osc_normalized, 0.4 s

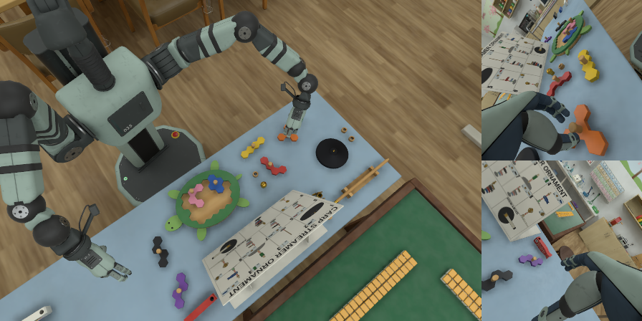R 459 -322 959, 0 0 -100, 100 0 0, 81, tips 13 -11 103, 20 89 104, 5 90 105, -8 33 56. L 505 409 767, 1 0 -100, -39 92 0, 26, tips 12 -20 105, 20 -59 105, 6 -59 105, -8 -34 56. Base. Camera 732 -116 1797, -25 27 -93, 73 68 0

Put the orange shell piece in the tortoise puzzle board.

[0.000, 0.000, 0.000, 0.000, 0.000, 0.000, -1.00, 0.000, 0.000, 0.000, 0.000, 0.000, 0.000, 0.000, 0.000, 0.000, 0.000, 0.000, 0.000, 0.004, 0.001, -0.088, 0.000, 0.000, 0.000, 0.35, 0.000, 0.000, 0.000, 0.000, 0.000, 0.000, 0.000, 0.000, 0.000, 0.000, 0.000, 0.000, 0.000, 0.000, 0.000]
